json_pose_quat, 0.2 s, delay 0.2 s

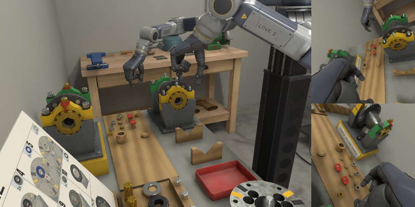R 518 -210 157, 0 0 -100, 88 48 0, 17, tips 15 25 124, 15 69 125, 7 44 74, -10 40 66, -21 39 60. L 439 201 289, 0 0 -100, -50 87 0, 27, tips 15 -17 124, 15 -76 125, 6 -43 74, -10 -40 66, -22 -39 60. Base. Camera 720 835 505, -25 -89 -39, -96 29 -5
{"right": {"position": [0.518, -0.210, 0.157], "rotation": [0.003, 0.508, 0.861, -0.001], "gripper": 0.017, "thumb": [0.015, 0.025, 0.124], "index": [0.015, 0.069, 0.125], "middle": [0.007, 0.044, 0.074], "ring": [-0.010, 0.040, 0.066], "little": [-0.021, 0.039, 0.060]}, "left": {"position": [0.439, 0.201, 0.289], "rotation": [0.002, -0.259, 0.966, 0.001], "gripper": 0.027, "thumb": [0.015, -0.017, 0.124], "index": [0.015, -0.076, 0.125], "middle": [0.006, -0.043, 0.074], "ring": [-0.010, -0.040, 0.066], "little": [-0.022, -0.039, 0.060]}, "base": [0.000, 0.000, 0.000]}

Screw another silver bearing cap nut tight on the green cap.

{"right": {"position": [0.549, -0.212, 0.124], "rotation": [0.001, 0.632, 0.775, -0.001], "gripper": 0.016, "thumb": [0.015, 0.024, 0.124], "index": [0.014, 0.069, 0.125], "little": [-0.021, 0.039, 0.059]}, "left": {"position": [0.439, 0.200, 0.289], "ring": [-0.009, -0.040, 0.066], "little": [-0.021, -0.039, 0.059]}}
